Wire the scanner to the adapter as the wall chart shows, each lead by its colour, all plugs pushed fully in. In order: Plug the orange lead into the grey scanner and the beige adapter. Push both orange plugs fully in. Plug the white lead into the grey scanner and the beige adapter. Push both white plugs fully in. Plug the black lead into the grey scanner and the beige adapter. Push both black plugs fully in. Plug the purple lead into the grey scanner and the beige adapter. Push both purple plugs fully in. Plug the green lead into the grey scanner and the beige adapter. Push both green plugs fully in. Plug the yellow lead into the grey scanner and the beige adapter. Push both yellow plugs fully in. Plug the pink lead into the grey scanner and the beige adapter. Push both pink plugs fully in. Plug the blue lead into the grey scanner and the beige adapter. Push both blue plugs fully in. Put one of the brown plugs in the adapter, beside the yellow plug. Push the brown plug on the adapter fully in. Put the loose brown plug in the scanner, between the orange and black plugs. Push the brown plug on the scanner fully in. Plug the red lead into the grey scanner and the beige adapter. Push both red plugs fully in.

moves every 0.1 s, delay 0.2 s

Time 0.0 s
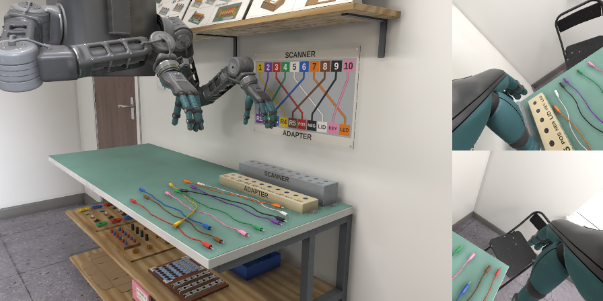C512 R475535501501600500563499422096t515488623i521606624m504606625r487607622e382498470 L526544581500600500438500579096t515512623i521394624m504394625r487393622e463530668

hold
Lm500502500
Li498500500m500519499r500511501
Li496500500m500544485r500542494
Li495500500m501554462r502563467
Lm502539457r503549448
Li498500500m502516471r502521457
Lr501502478
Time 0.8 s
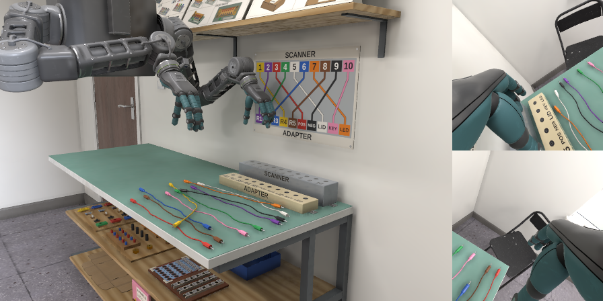C512 R475535501501600500563499422096t515488623i521606624m504606625r487607622e382498470 L526544581500600500438500579076t515512623i517395624m505448598r489451601e463530668

Lm500501494r500499492
Lm500500495
Rm500498500 Lr500500499
Ri498500500m500481499r500489501
Ri496500500m500456485r500458494
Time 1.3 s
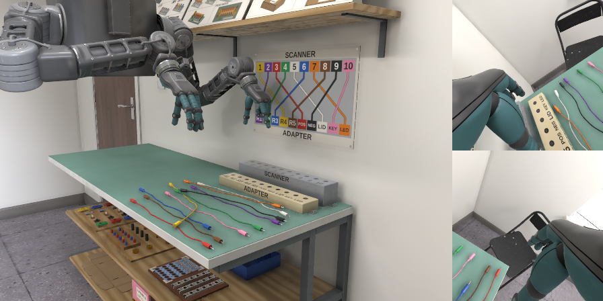C512 R475535501501600500563499422096t515488623i521606624m504606625r487607622e382498470 L526544581500600500438500579072t515512623i515394624m506457576r490460566e463530668

Ri495500500m502446462r502437467
Rm502461457r503451448
Ri498500500m502484471r502480459
Rr501497481
Rm500499494r500499493
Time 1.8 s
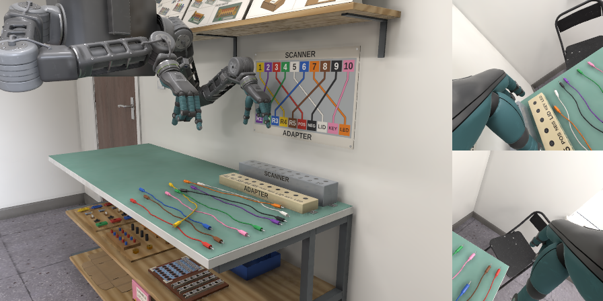C512 R475535501501600500562499422073t515488623i516604624m506547590r489542589e382498469 L526544581500600500438500579072t515512623i515394624m506456574r490460566e463530668

Rt500501500i500499500m500500495r500500495 Lt500499500i500501500
R496501498t500512501i500489501 L498500497t500488502i500511502
R490503494500498500500t500515501i500487501 L496501491500501500500t500486501i500513501
R480507487500497500500t500514501i500485501 L492503482500503500500t500486501i500515501
R470510481500495500500t500513500i500486500 L488505472500505500500t500489500i500512500
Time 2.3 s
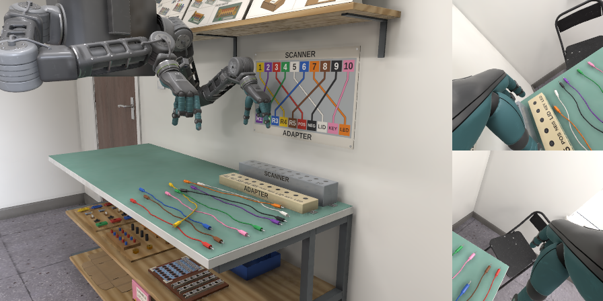C512 R474535500501600500563499422060t515495624i515597625m506544574r490540567e380498469 L525544580500600500438500579061t515505624i515402625m506456574r490460566e464530668

R462513478500494500500t500513500i500487500 L485505466500505500500t500488500i500512500
R459513476500494500500t500513500i500488500e443492491 L483505463500505500500t500487500i500511500
R457514477500494501500t500511500i500488500 L482505464500506500500t500489500i500512500
R456513480500493500500t500509500i500488500 L480505465500506500500t500491500i500512500
R454514485501493500500t500509500i500495500 L477506468500506500500t500491500i500507500
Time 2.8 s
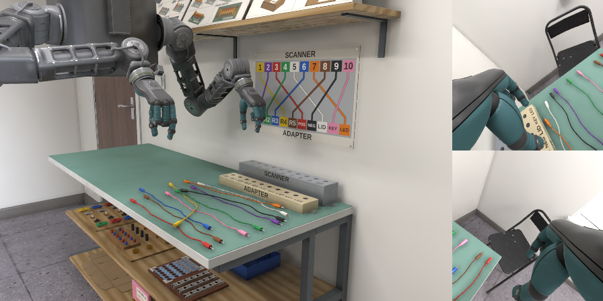C512 R458541491501600500569499428031t515514624i515578625m506544574r490540566e359497465 L519546566501600500444500583033t515487625i515421625m506456574r490460566e471533662

R452513487501494500500t500504500i500495500 L473506470500507501500t500491500i500505500
R453512489500495501500t501509498i501488497m500500499r500501498 L472506472500507501500t500495499i500507499
R456512490500495501500t500503500i500498500m500500501r500501500 L473506473500506500500t501483495i502522494m500500497r500500497
R464510492500495500500t501513497i501490497m500500499r500500499 L477505478500505500500t500493498i500507498m500500499r500500499
R474507494t499498500i499504501m500500501r500500501 L484503485499504500500t501486496i502510496m500500498r500500498
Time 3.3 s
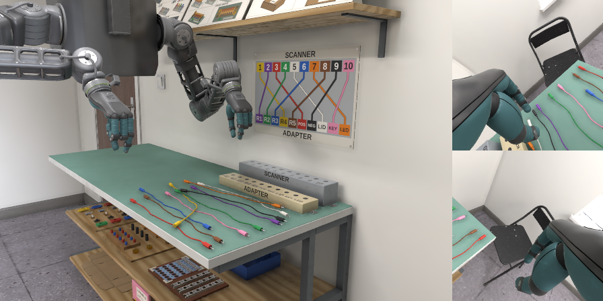C512 R433548482500600500577500437012t516527624i516564625m506544574r490540566e327490468 L506549549500600500455500589013t515473625i516434625m506456574r490460566e477537651

R486503497501498500500t499497501i499504501 L492501492t499508502i498488503m500500502r500500502
R495502499
R500500499500500500500 Lt499510503
L500500500
hold
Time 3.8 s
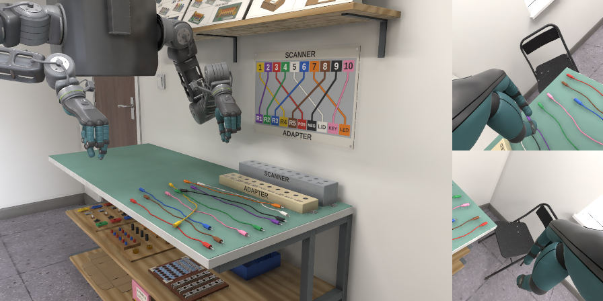C512 R421551479500600500581500441010t515528624i515564625m506544575r490541566e313483474 L499551542500600500460500592006t515468623i516438624m506456574r490460566e477539646

hold
Re499505502
Re497511505
Re496513506
Re497514507
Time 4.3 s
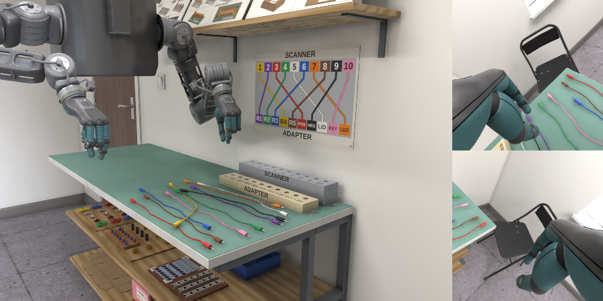C512 R421551479500600500581500441011t515528625i515565625m506544575r490541566e313484474 L499551542500600500460500592011t515472625i515435625m506456574r490460566e477539646

Re497514507 L500500500
Re497515508
Re497517509
Re497518510
Re498518511
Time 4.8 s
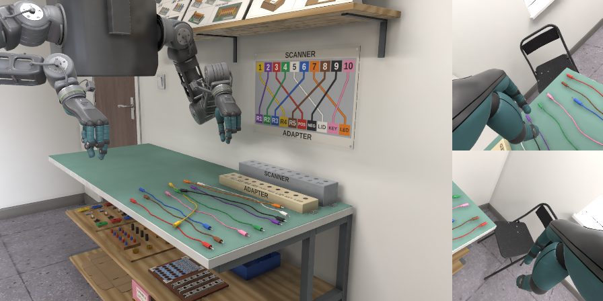C512 R421551479500600500581500441011t515528625i515565625m506544575r490541566e310493479 L499551542500600500460500592011t515472625i515435625m506456574r490460566e477540646

R501500501e498520512
Re499522514
R501500500500499500500e499524516
R500500500e500526518
Re501528521
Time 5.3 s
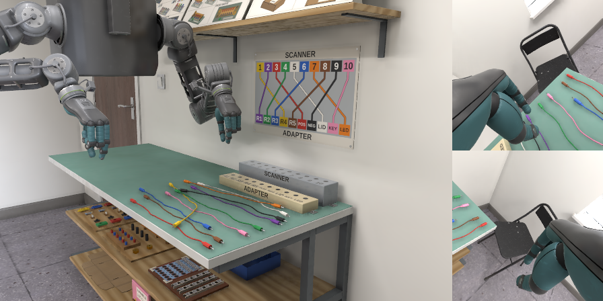C512 R421551479500600500580500441011t515528625i515565625m506544575r490541566e310502484 L499551542500600500460501592011t515472625i515435625m506456574r490460566e477539646

Re503530523
R501500500499500500500e506531526
Re508532529
Re510531531
R500500500e512529531
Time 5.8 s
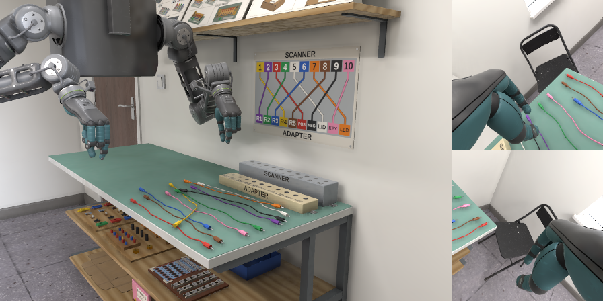C512 R421551479500600500581500441011t515528625i515565625m506544575r490541566e311517496 L499551542500600500460501592011t515472625i515435625m506456574r490460566e477540646

Re509519521
hold
hold
R500499500
R500496501e500496500 L500496500e499497498
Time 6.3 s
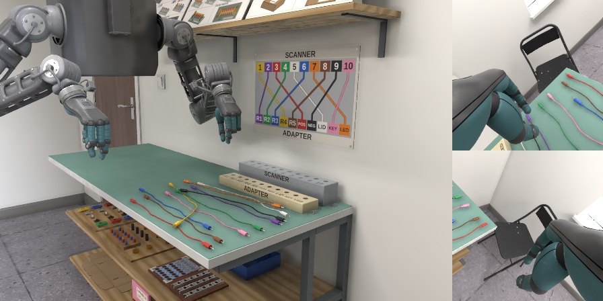C512 R421551479500600500581500441011t515528625i515565625m506544575r490541566e315529508 L499551542500600500460500592011t515472625i515435625m506456574r490460566e477539646

R500491500e500491500 L500490500e499492498
R500489499e500488500 L500489500e500489499
R500493500e500492500 L500493500e500492500
hold
hold
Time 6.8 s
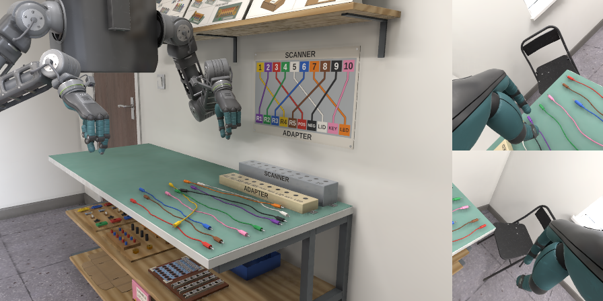C512 R421547479500600500581500441011t515528625i515565625m506544575r490541566e315525507 L499547542500600500460500592011t515472625i515435625m506456574r490460566e476536646

hold
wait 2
B501500504
B503500511
B506500519
L501500500 B508500525
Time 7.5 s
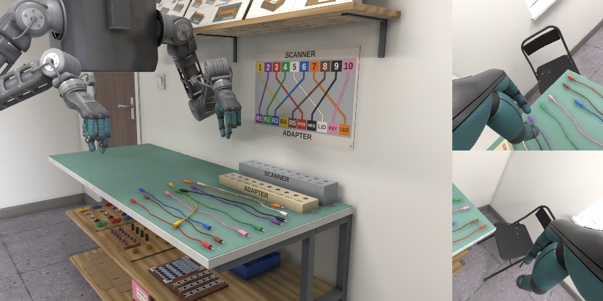C512 R422547479500600500581500441011t515528625i515565625m506544575r490541566e316525507 L499547542500600500459500591011t515472625i515435625m506456574r490460566e476536646

B510500531
B512499538
B515498545
B517498550
B519498555
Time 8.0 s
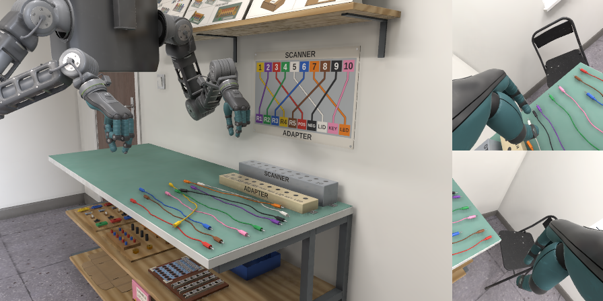C512 R437547479500600500587500451011t515528625i515565625m506544575r490541566e327525495 L507547550500600500449501586011t515472625i515435625m506456574r490460566e472536650

B522496560
B524494566
B526493570
B527491573
B528489576
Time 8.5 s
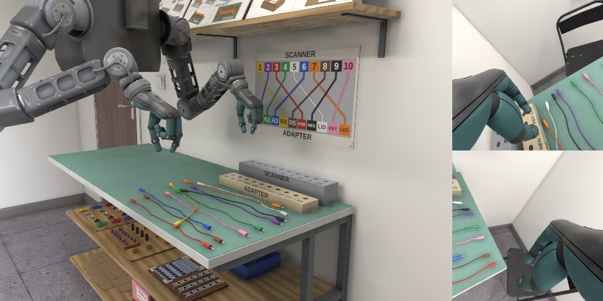C512 R467547480500600500596500472011t515528625i515565625m506544575r490541566e354525473 L519547565500600499431501572011t515472625i515435625m506456574r490460566e463536655

B529487580
B529484582
B529482583
B529480584
B528477585
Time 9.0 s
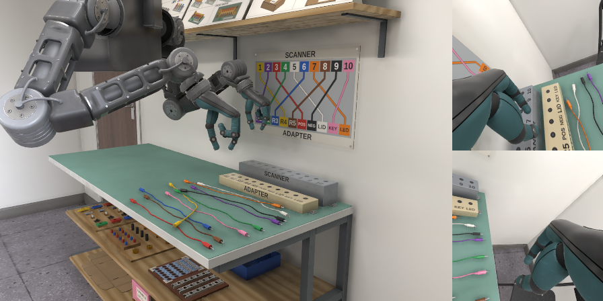C512 R502547487500600500600500501011t515528625i515565625m506544575r490541566e396525449 L527547584501600500413501549011t515472625i515435625m506456574r490460566e448536655

B526475585
B525475585
B523474583
B519473581
B517473579
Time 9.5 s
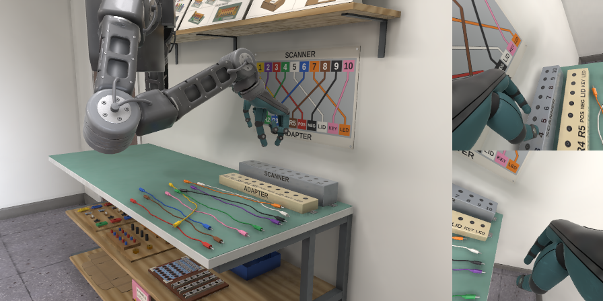C512 R533547502500600500595500533011t515528625i515565625m506544575r490541566e445525432 L526547602501600500402501519011t515472625i515435625m506456574r490460566e430536644

B515474576
B512475573
B510476569
L499501500500500501500 B508478565
B506480560
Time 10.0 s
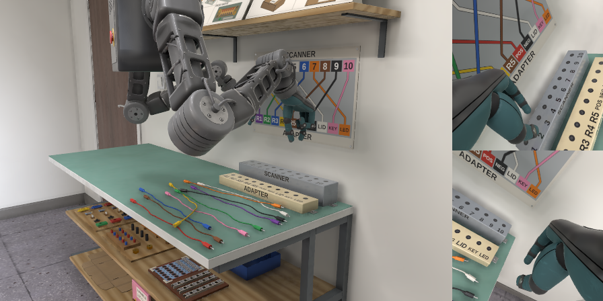C512 R552547520500600500581500558011t515528625i515565625m506544575r490541566e488525428 L516547614501600500400501490011t515472625i515435625m506456574r490460566e412536626

L500500500 B504482554
B503484548
B502486543
B501488537
B501490531
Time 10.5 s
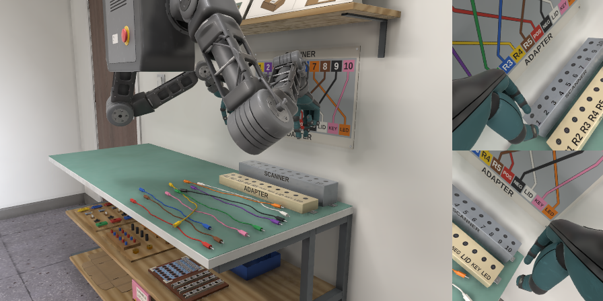C512 R558547535500600500568500574011t515528625i515565625m506544575r490541566e517525432 L504547619500600500405500470011t515472625i515435625m506456574r490460566e400536609

B501493524
B500495517
B500497509
hold
hold
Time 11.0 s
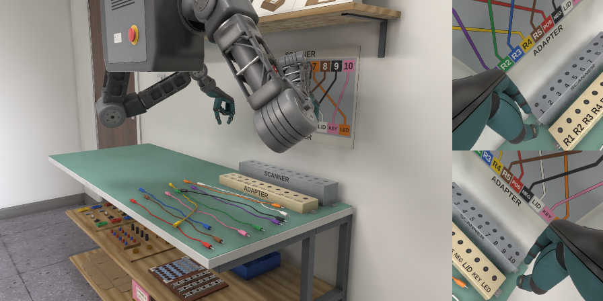C512 R559547542500600500560500580011t515528625i515565625m506544575r490541566e529525436 L498547620500600500408500461011t515472625i515435625m506456574r490460566e394536600

hold
R497506501498500498500 L496506500502499502500
R496514504497500495500 L492513500505498503500
R492525507494500492500 L485524500509497506500
R488534509492501490500 L480532500512495508500
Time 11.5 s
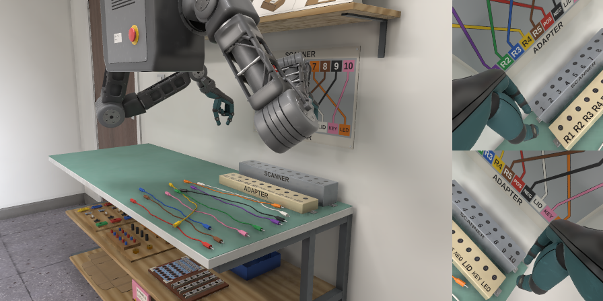C512 R559549542502600498560500580011t515528625i515565625m506544575r490541566e530525437 L497549621498600502408499460011t515472625i515435625m506456574r490460566e393536599

R487539511491501488500 L478538501513494509500
R487541511490500486500 L476540501514494510500
R486541511489500486500 L476539500515494510500
R486540511489501486500 L476538500515493510500
R486536511489501485500 L476535501516493511500
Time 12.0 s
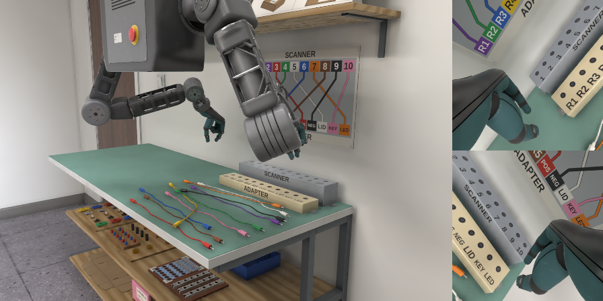C512 R553570547526595480561501580011t515528625i515565625m506544575r490541566e523534447 L484569622480594526414496449011t515472625i515435625m506456574r490460566e383533591

R486532512488500483500 L476531501517493512500
R485529512487500483500 L476527500518493512500
R485527512487500483500 L476526501519492513500
R486525511487500483500 L477524501518492512500
R488523510488500484500 L479522501516493511500
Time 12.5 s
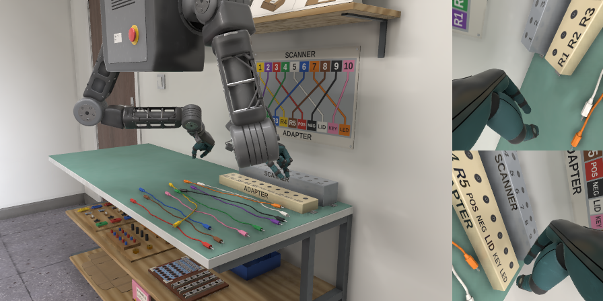C512 R545587553552576460561500579011t515528625i515565625m506544575r490541566e514541462 L470585623455575549423496436011t515472625i515435625m506456574r490460566e382534582

R491518507491500488500 L484517501512495509500
R493511505494500492500 L490511501508497506500
R497505502 L495505500504498503500
hold
L500500500500500500500
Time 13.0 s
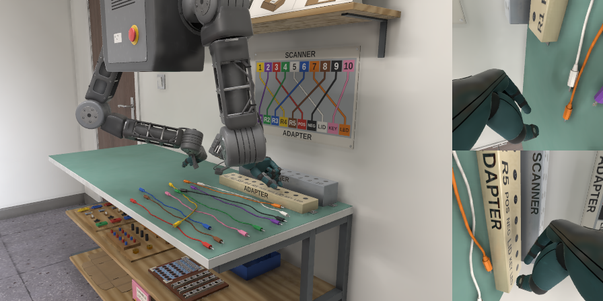C512 R541594556565557450561500579011t515528625i515565625m506544575r490541566e510543473 L462592624442557558429500429011t515472625i515435625m506456574r490460566e386536579

hold
L500501500
L500506500500498500500
L501513500500496500500
L503520499500494500500e516507497
L503525499500492500500
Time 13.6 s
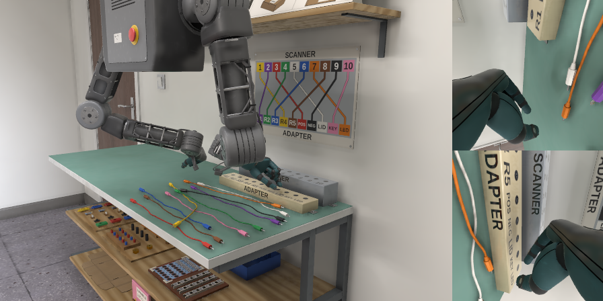C512 R541594556565558450561500579011t515528625i515565625m506544575r490541566e510543473 L461593624441557557430500428011t515472625i515435625m506456574r490460566e386536579

L502523499500493500500
L501517499500495500500
L500509499500497500500
hold
L500500500
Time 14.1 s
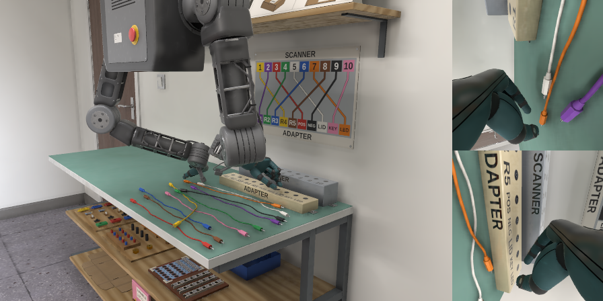C512 R541594556565558450561500579011t515528625i515565625m506544575r490541566e510543473 L462605623434557550440500420011t515472625i515435625m506456574r490460566e396540576

hold
hold
L500504500
L499508499
L500510499500500499500
L500509500
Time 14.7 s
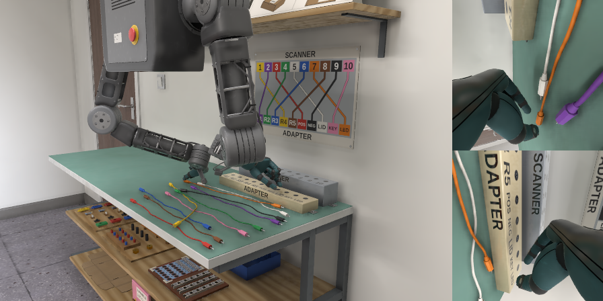C512 R541594556565558450561500579011t515528625i515565625m506544575r490541566e510543473 L462606623434557549440500420011t515472625i515435625m506456574r490460566e396540576

hold
hold
L500500500
hold
Lt500494500i500504500
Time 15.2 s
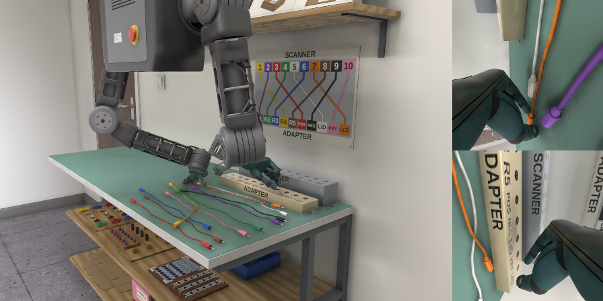C512 R541594556565558450561500579011t515528625i515565625m506544575r490541566e510543473 L462609623435558549440500420011t515472625i515435625m506456574r490460566e397541576

L500501500
Lt500494500i500504500
Lt501495500i501504500
L500501499t501495500i501505500
Lt501495500i501505500
R500500500 Lt500499500i501507500
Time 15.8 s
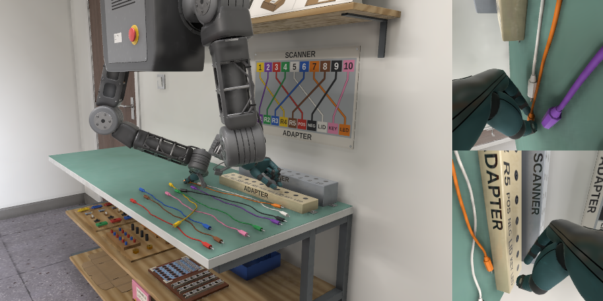C512 R541594556565558450561500579011t515528625i515565625m506544575r490541566e510543473 L462609623435557549440501420002t515465625i515439626m506456574r490460566e397541576

Lt501496499i501505499
Lt501491497i502509497m500500498r500500498
Lt501486495i502513495m500500497r500500497
L499501499i502514494m500500497r500500497
L500496497499500500500t502487496i503515495m500500497r500500497
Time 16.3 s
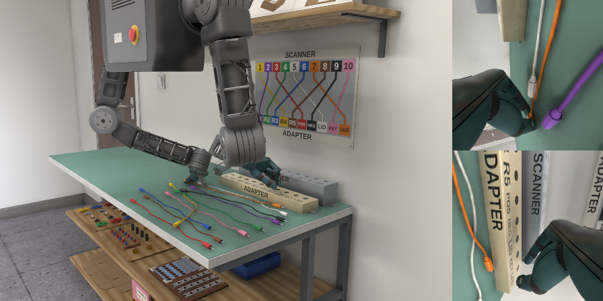C512 R541594556565558450561500579011t515528625i515565625m506544575r490541566e510543473 L463609624435557550440501420000t515462625i516440626m506456573r490460565e397541576

L501489495498501499500m500500497r500500497
L501477491497503497500t501491497i502511497m500500497r500500497
L500466486495505496500t500494498i500507498m500500497r500500497
L497457480494507494500m500500497r500499498
L495452477493508493500t501492497i501509497e465484501
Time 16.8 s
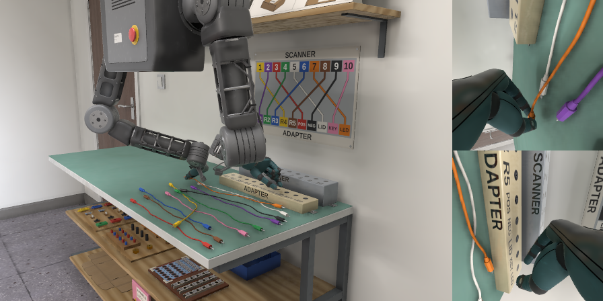C512 R541594556565558450561500579011t515528625i515565625m506544575r490541566e510543473 L463602620438561549437500422000t515462625i516441626m507456568r490460560e394540575

L494452475492508493500t501490497i501510497m500500498r500499499e466482503
L493455472492508493500t502489497i502511497m500499498r500499498
L491463467493508492500t501488496i502512496m500499498
L488472464493507493500t501487496i502513495m500499498r500499498
L485482472495505495500t501486496i502514495
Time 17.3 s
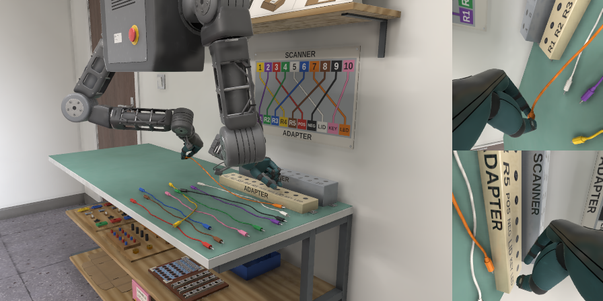C512 R541594556565558450561500579011t515528625i515565625m506544575r490541566e510543473 L461578607455576547426498432000t515463625i516441626m507455565r490458557e376531575

L482489484497504496500
L478496497t501488496i502512496
R499500501 L475499507t501492497i501508497
R496500502500499500500 L475500512t501493498i501507498m500501501r500500501e481476521
R490500503500496500500 L475500513m500501502r500501502
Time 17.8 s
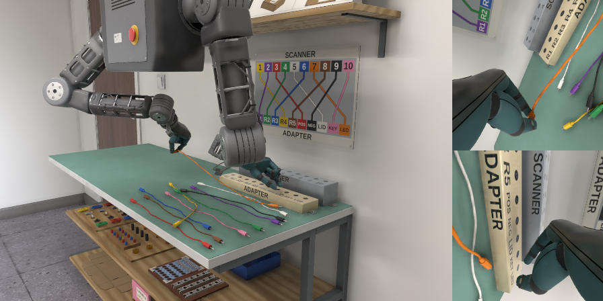C512 R541594556565558450561500579011t515528625i515565625m506544575r490541566e510543473 L451571597464582545421500438000t515462625i516441626m507455563r490457556e361518577

R480501506500493500500e499500499 L478502511
R472501508499490500500 L483507507m500500502r500501502
R468500510499488500500 L494515503
R468500510500488500500 L503521499
R475500507500491500500 L508520496
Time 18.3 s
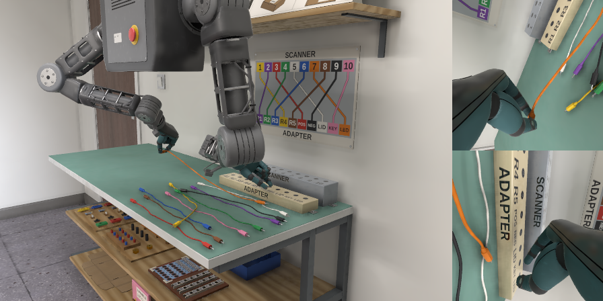C512 R530594560571557460549501587011t515528625i515565625m506544575r490541566e508543473 L440574603464582545421500438000t515462625i515440626m507456566r490458559e353507586

R484500505500494500500 L508515496
R492500503 L505508498
R498500500500499500500
hold
L500500500
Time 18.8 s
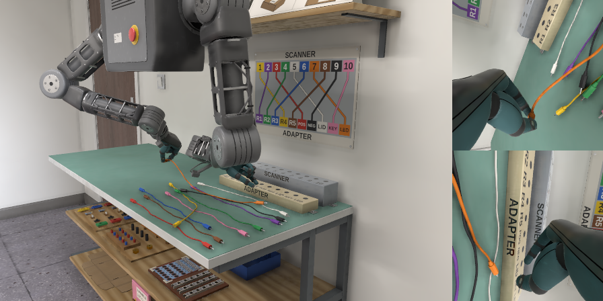C512 R522594563575557467540500592011t515528625i515565625m506544575r490541566e506544473 L443581601464582545421500438000t515463625i515440626m507455566r490459559e356512583

L500499501
L499495504
L497489509
L494482516
R500500501 L491479520
L488482519e491478525
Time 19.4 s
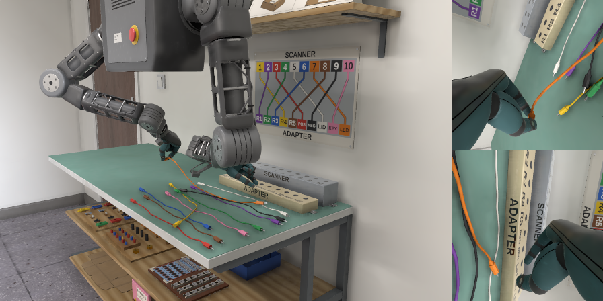C512 R522594563575557467540500592011t515528625i515565625m506544575r490541566e506544473 L442578604464582545421500438000t515463625i515440626m507455566r490459559e354508586

L487490515e494479529
L489499510e498484526
L493506506e501493517
L500515500e504507502
L507521495
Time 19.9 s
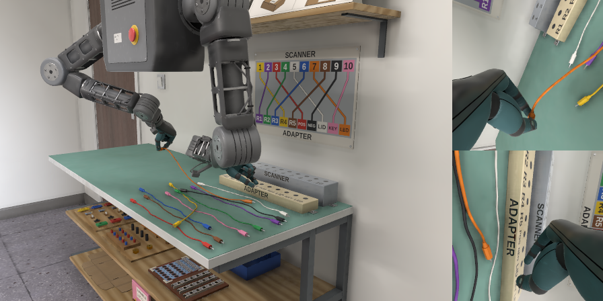C512 R522594563575557467540500592011t515528625i515565625m506544575r490541566e506544473 L437572611465582545421500438000t515462625i515440626m507455566r490459559e352500597

L509519494
L508514496
L504507498
hold
hold
